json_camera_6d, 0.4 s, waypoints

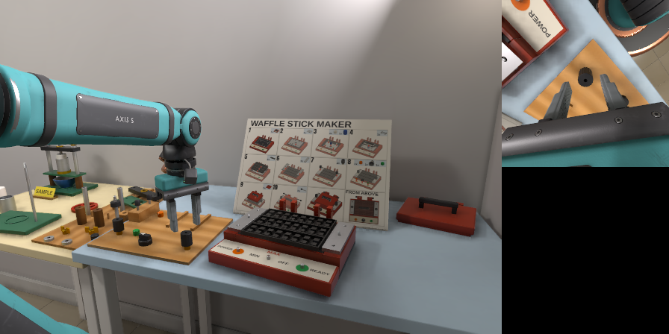R -154 130 733, 3 97 24, -78 17 -60, 47. Camera 368, -2 -97 -24
{"arm": {"position": [-0.154, 0.130, 0.733], "rotation": [0.626, 0.169, -0.761, -0.779, 0.168, -0.604], "gripper": 0.047}}

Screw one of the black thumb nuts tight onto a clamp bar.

{"arm": {"position": [-0.155, 0.163, 0.743], "rotation": [0.637, 0.167, -0.752, -0.770, 0.170, -0.615], "gripper": 0.047}}
